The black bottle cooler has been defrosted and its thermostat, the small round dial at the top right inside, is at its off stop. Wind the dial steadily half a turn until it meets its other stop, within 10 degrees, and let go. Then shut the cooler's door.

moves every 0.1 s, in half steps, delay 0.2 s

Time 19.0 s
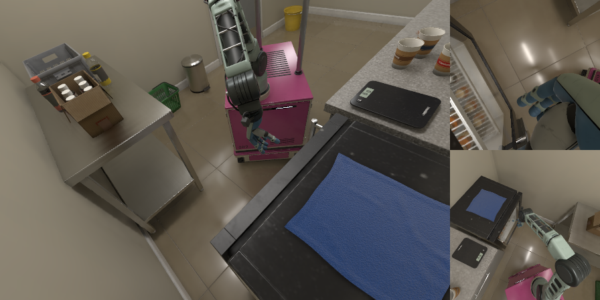C550 R514635369569564465443577529078t510494604i521584606m501584608r487583604l474580590e492547479

R482478524i499503499
R492488514t501500500
Rt501501500i499502499
hold
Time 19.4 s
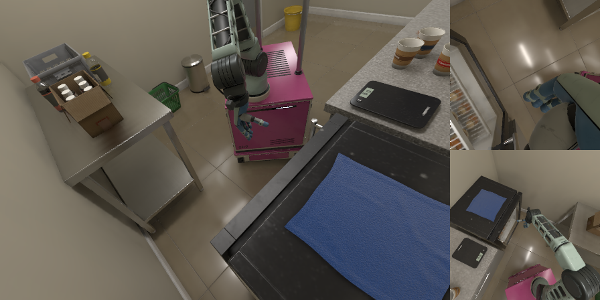C550 R508629376569564465443577529081t511489603i519588605m503590606r489590602l477585587e492544486

hold
hold
hold
hold
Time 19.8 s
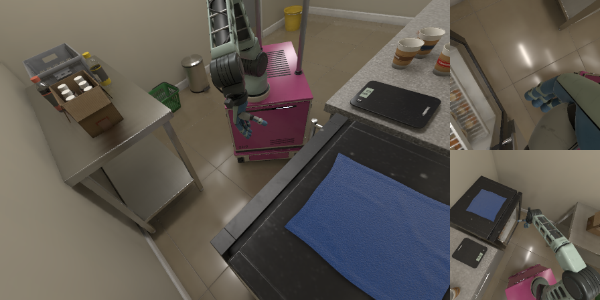C550 R508629376569564466443577529081t512490603i518589604m503590606r489590602l477585587e492544486

hold
hold
hold
hold
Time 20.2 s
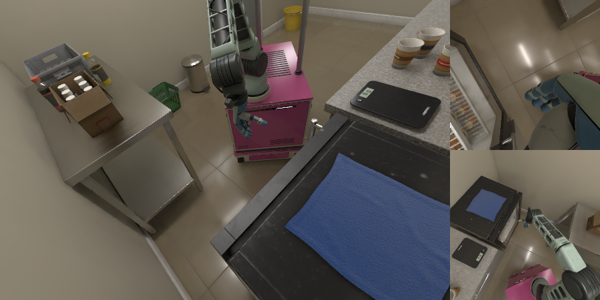C550 R508629376569564466443577529081t512490603i518589604m503590606r489590602l477586587e492544486

hold
hold
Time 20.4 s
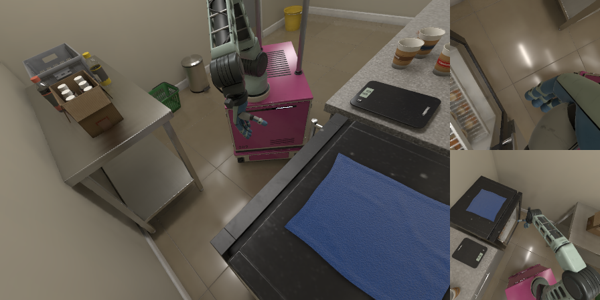C550 R508629376569564466443577529081t512490603i518589604m503590606r489590602l477586587e492544486

hold
hold
hold
hold
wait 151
done
